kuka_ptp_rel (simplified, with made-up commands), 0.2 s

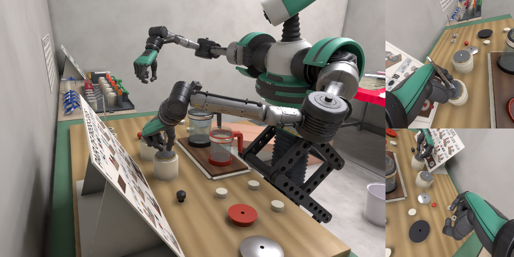R joints 95 75 -72 105 99 -68 -9, 511 -278 224, 0 0 -100, 77 64 0, 11, tips 17 28 106, 17 66 108, 7 43 74, -10 40 66, -22 39 60. L joints 79 40 -66 77 102 -69 -19, 569 106 115, -25 -17 -95, -57 82 1, 8, tips 16 -36 123, 23 -58 124, 6 -59 124, -10 -43 56, -22 -42 51. Torso joints 232. Base. Camera 799 831 466, -38 -85 -36, -92 40 1

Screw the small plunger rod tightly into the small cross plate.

R: PTP_REL {A1 0.03, A2 0.01, A3 0.01, A4 0.09, A5 -0.04, A6 -0.02, A7 0.09}
R: GRIP(11.4)
L: PTP_REL {A1 3.22, A2 -10.35, A3 0.75, A4 -17.61, A5 4.31, A6 -14.84, A7 -23.00}
L: GRIP(0.0)
L: SET_thumb({thumb_x 0.5, thumb_y -2.9, thumb_z -2.1})
L: SET_index({index_x 0.0, index_y 1.1, index_z -0.6})
L: SET_middle({middle_x -0.5, middle_y 1.6, middle_z -1.1})
